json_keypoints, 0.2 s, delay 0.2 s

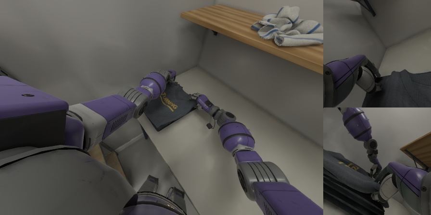R 547 16 877, 38 60 -70, 38 59 71, 24, tips 14 26 125, 21 65 125, 4 65 125, -13 65 122. L 685 199 876, 29 0 -96, -96 2 -29, 18, tips 15 -30 124, 21 -63 125, 4 -63 125, -13 -63 122. Base. Head 23 54. Camera 72 28 1423, 54 23 -81, 39 -92 0
{"right": {"points": [501.0, -56.0, 960.6, 538.6, 3.1, 860.7, 555.3, 29.4, 892.5], "thumb": [14.3, 25.8, 124.6], "index": [21.0, 65.4, 124.7], "middle": [4.1, 65.2, 125.2], "ring": [-12.6, 64.9, 121.7]}, "left": {"points": [649.7, 198.9, 990.6, 666.9, 199.2, 870.3, 703.2, 198.6, 881.5], "thumb": [14.7, -30.1, 124.2], "index": [21.0, -62.8, 125.1], "middle": [4.2, -63.3, 125.1], "ring": [-12.6, -63.4, 121.5]}, "base": [0.0, 0.0, 0.000], "head": [0.398, 0.951]}

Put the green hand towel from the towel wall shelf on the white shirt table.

{"right": {"points": [502.6, -53.3, 965.7, 538.6, 3.1, 862.6, 558.7, 34.7, 900.7], "thumb": [15.5, 24.4, 124.6], "index": [21.0, 69.6, 125.6], "middle": [4.1, 69.6, 125.2], "ring": [-12.6, 69.3, 121.7]}, "left": {"points": [654.3, 198.0, 991.8, 666.7, 198.2, 870.1, 712.5, 197.5, 884.1], "thumb": [14.9, -26.5, 124.2], "index": [21.1, -67.3, 125.2], "middle": [4.2, -67.5, 125.2], "ring": [-12.5, -68.0, 121.5]}, "base": [-0.1, -0.1, 0.000]}
